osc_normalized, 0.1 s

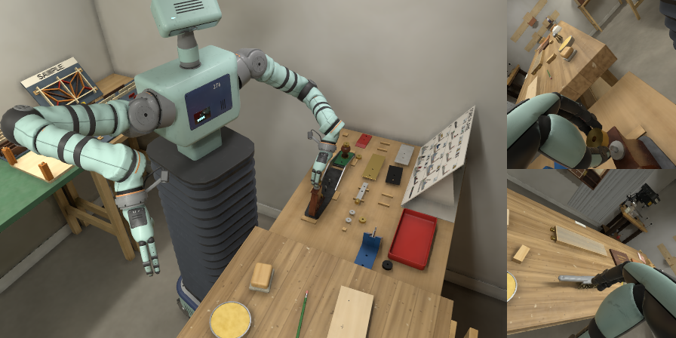R 398 -466 420, 0 0 -100, 87 -50 0, 81, tips 13 -10 103, 18 89 104, 3 90 105. L 363 211 158, 0 0 -100, -34 94 0, 20, tips 12 -23 104, 20 -55 105, 6 -56 105. Base. Camera 946 -677 1081, -55 54 -63, 72 69 -5

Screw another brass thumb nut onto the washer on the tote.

[0.000, 0.000, 0.000, 0.000, 0.000, 0.000, -1.00, 0.000, 0.000, 0.000, 0.000, 0.000, 0.000, 0.000, 0.000, 0.000, -0.008, 0.008, -0.002, 0.000, 0.000, 0.000, 0.89, 0.000, 0.000, 0.000, 0.000, 0.000, 0.000, 0.000, 0.000, 0.000, 0.000, 0.000, 0.000]
